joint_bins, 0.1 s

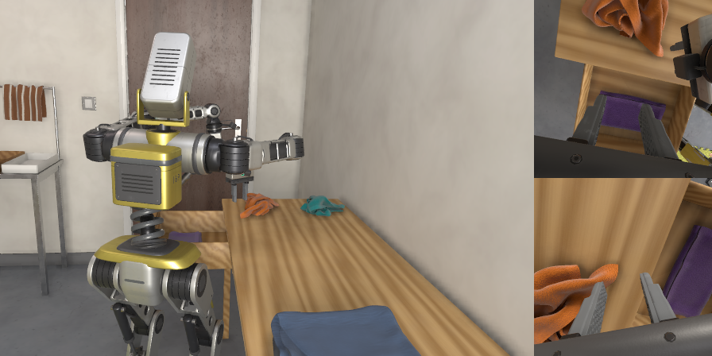R joints 90 31 -100 90 -91 80 10, 482 -132 866, 1 -2 -100, -76 65 -2, 42. L joints 99 5 -87 54 98 -88 -20, 555 -14 1012, 6 -16 -99, -94 -34 -1, 40. Torso joints 376. Base. Camera -1096 -537 1363, 95 18 -24, 19 -98 5

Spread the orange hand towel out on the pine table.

126 126 127 125 127 127 140 96 128 128 128 128 128 128 128 94 128 128 128 128
